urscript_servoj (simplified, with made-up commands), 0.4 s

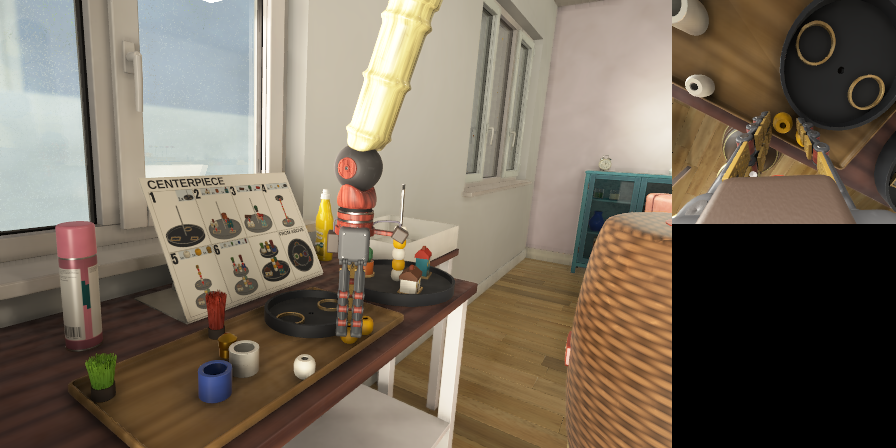R joints 0 33 35 94 -2 17 -28, 548 -2 49, 1 -1 -100, 50 -87 1, 43. Torso joints 328. Base. Camera 197 611 361, 53 -83 -19, -84 -54 4
servoj([0.0010, 0.5803, 0.6193, 1.6328, -0.0283, 0.2940, -0.4940])
rq_move(173)
set_torso([0.328])
set_base([0.000, 0.000, 0.0000])

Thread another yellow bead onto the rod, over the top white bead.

servoj([0.0049, 0.6017, 0.6172, 1.6193, 0.0043, 0.3017, -0.5292])
rq_move(199)
set_base([0.000, 0.000, 0.0001])
